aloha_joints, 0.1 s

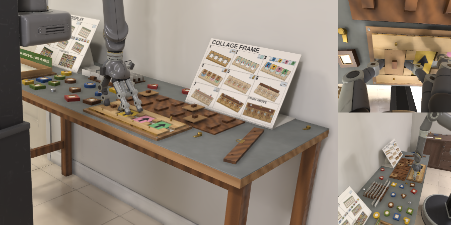R joints -5 55 -6 120 44 7 55, 470 -1 33, 0 0 -100, -19 -98 0, 57, tips 0 -41 176, 30 113 167, 0 39 178, -30 113 167. Torso joints 923. Base. Camera -802 -980 539, 82 47 -32, 51 -86 6
[-0.090, 0.965, -0.097, 2.100, 0.762, 0.130, 0.968, 0.38, 0.000, -0.041, 0.176, 0.030, 0.113, 0.167, 0.000, 0.039, 0.178, -0.030, 0.113, 0.167, 0.923, 0.000, 0.000, 0.000]

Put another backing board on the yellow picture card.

[-0.090, 0.966, -0.096, 2.100, 0.762, 0.130, 0.968, 0.39, 0.000, -0.042, 0.176, 0.030, 0.123, 0.159, 0.000, 0.040, 0.178, -0.030, 0.123, 0.159, 0.923, 0.000, 0.000, 0.000]
